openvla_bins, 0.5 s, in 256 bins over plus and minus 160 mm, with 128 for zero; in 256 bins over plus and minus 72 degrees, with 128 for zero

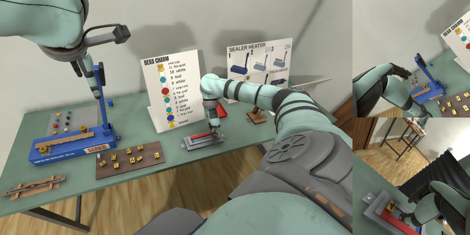R 158 58 732, -2 64 76, 16 76 -63, 17, tips 13 19 105, 13 59 105, 6 37 55. L -195 -79 371, -3 65 76, 59 62 -51, 81, tips 13 10 103, 18 -89 104, 3 -90 105. Base. Camera 661, 3 -65 -76

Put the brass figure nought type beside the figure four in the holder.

62 133 107 126 169 175 52 128 128 128 128 128 128 128 127 132 128 128 128 128 128 128 255 128 128 128 128 128 128 128 128 128 128 128 128
